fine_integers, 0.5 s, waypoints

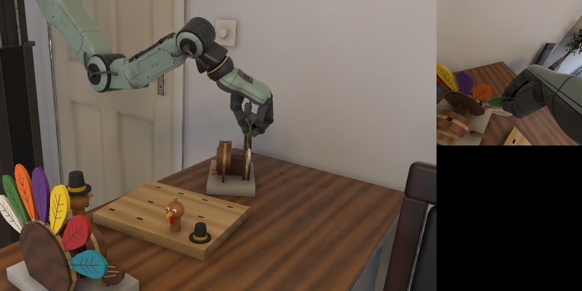R 772 -196 197, 0 24 -97, 99 13 4, 1, tips 19 44 148, 31 63 150, 8 65 150, -14 51 67. Camera 925 -1184 477, -22 92 -32, 97 24 4
77201,-19563,19690,-19538,-22387,-2786,65,1938,4434,14807,3115,6326,15008,772,6493,14979,-1375,5092,6735

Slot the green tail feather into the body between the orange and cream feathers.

77187,-19196,19215,-19621,-22261,-2692,0,2160,6167,14223,2815,5226,14608,714,5699,14615,-1375,5192,6735
